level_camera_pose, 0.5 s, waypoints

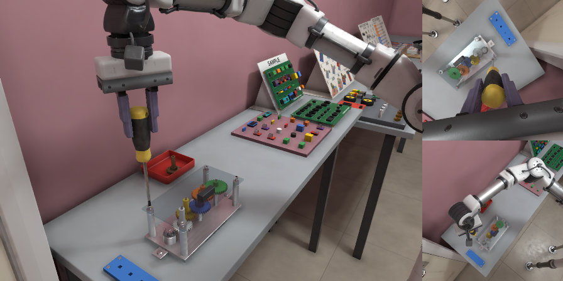R -119 225 505, 2 100 -2, -88 1 -47, 33. Base. Camera 1275, 0 44 90, 100 -1 0
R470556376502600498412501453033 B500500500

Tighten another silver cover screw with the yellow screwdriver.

R470555376500600498406501534024
